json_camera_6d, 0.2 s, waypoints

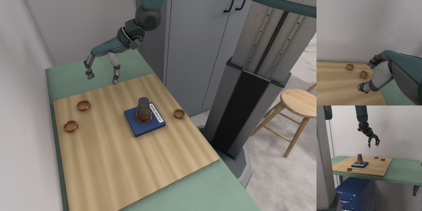R -181 -91 599, -21 85 48, -97 -24 1, 63, tips 15 7 125, 21 86 126, 4 86 126. Base. Camera 560, 2 -68 -73
{"arm": {"position": [-0.181, -0.091, 0.599], "rotation": [-0.122, 0.469, -0.875, -0.971, -0.241, 0.007], "gripper": 0.063, "thumb": [0.015, 0.007, 0.125], "index": [0.021, 0.086, 0.126], "middle": [0.004, 0.086, 0.126]}, "base": [0.000, 0.000, 0.000]}

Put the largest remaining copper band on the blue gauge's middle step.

{"arm": {"position": [-0.224, -0.080, 0.631], "rotation": [-0.139, 0.500, -0.855, -0.973, -0.228, 0.025], "gripper": 0.063, "thumb": [0.015, 0.008, 0.125], "index": [0.021, 0.087, 0.126], "middle": [0.004, 0.086, 0.126]}, "base": [0.000, 0.000, 0.000]}
